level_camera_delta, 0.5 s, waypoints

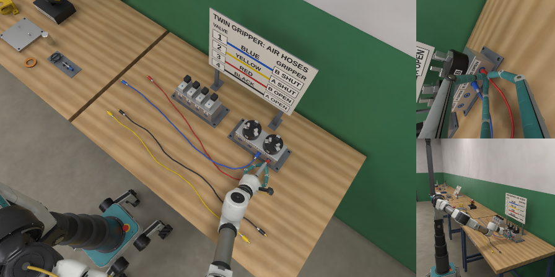R 240 1066 320, 50 57 65, -35 82 -45, 4, tips 0 -5 197, 9 6 199, -8 5 199. Camera 1998, 0 92 38, 100 -1 0

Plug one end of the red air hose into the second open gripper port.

R513493515500500500496t500500501i492495497m508495497
